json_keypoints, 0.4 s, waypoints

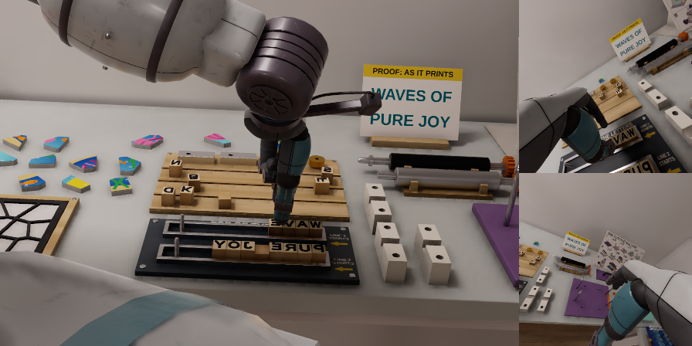R 773 -385 313, 0 0 -100, 100 0 0, 119, tips 21 -14 152, 30 130 154, 6 130 155. L 796 -15 58, 0 0 -100, -90 -44 0, 16, tips 22 -33 153, 23 -84 155, 9 -54 90. Camera 26 -273 502, 84 32 -45, 37 -93 5
{"right": {"points": [773.2, -384.6, 433.3, 703.8, -384.7, 313.3, 842.8, -384.7, 313.4], "thumb": [21.3, -13.6, 151.9], "index": [30.0, 129.6, 153.6], "middle": [5.7, 130.3, 154.5]}, "left": {"points": [795.6, -14.3, 178.5, 780.1, -22.3, 58.5, 812.1, -6.7, 58.5], "thumb": [21.8, -32.8, 153.1], "index": [22.8, -83.7, 154.6], "middle": [8.8, -54.0, 90.3]}}

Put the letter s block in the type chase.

{"right": {"points": [773.8, -385.3, 432.7, 704.4, -385.3, 312.6, 843.4, -385.2, 312.8]}, "left": {"points": [890.6, -25.0, 188.8, 876.5, -35.9, 68.8, 905.0, -14.7, 68.8], "thumb": [21.7, -33.0, 153.1], "index": [22.7, -83.4, 154.6], "middle": [8.8, -54.2, 92.4]}}
